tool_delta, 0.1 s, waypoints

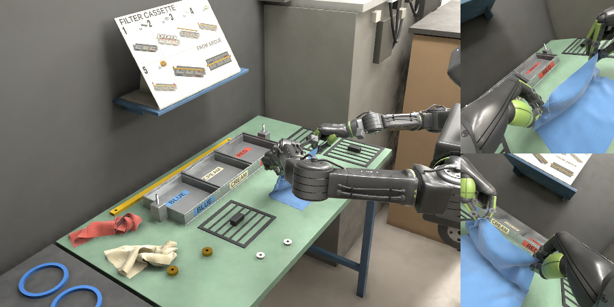R 276 817 1501, -52 85 5, -78 -50 37, 0, tips 15 40 125, 22 49 125, 6 48 125, -10 43 56, -22 42 51. L 136 826 1361, 14 96 25, 44 17 -88, 0, tips 15 -46 121, 24 -56 125, 6 -54 124, -10 -43 56, -22 -42 51. Base. Camera 915, -2 48 88, 100 5 0

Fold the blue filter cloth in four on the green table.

R489524518499500500500t504531485i496485493m498487492r500499500l501499501 L485474508497495516500t503482491i497512495m499511494r500500501l500500500
